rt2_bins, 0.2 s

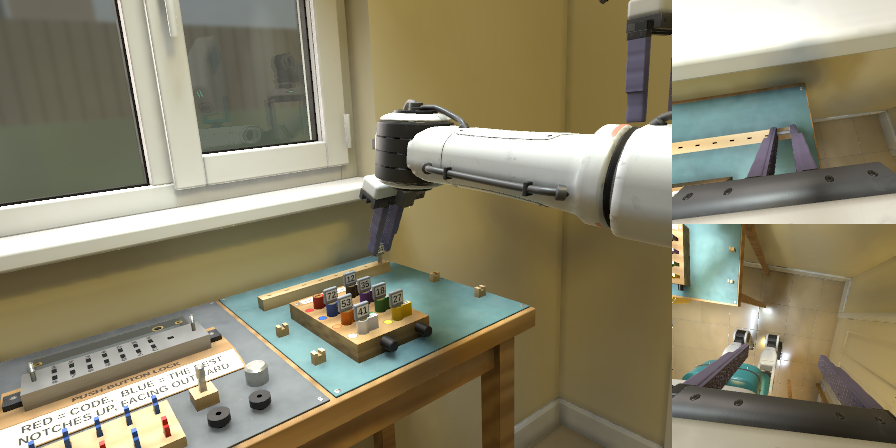R 304 -205 1145, 0 0 -100, 0 -100 0, 128. L 694 66 912, 42 0 -91, 0 -100 1, 23. Base. Camera -37 627 1174, 83 -52 -22, -55 -83 -9

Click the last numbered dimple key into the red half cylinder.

0 128 128 128 128 128 128 0 120 142 149 128 128 128 255 128 128 128
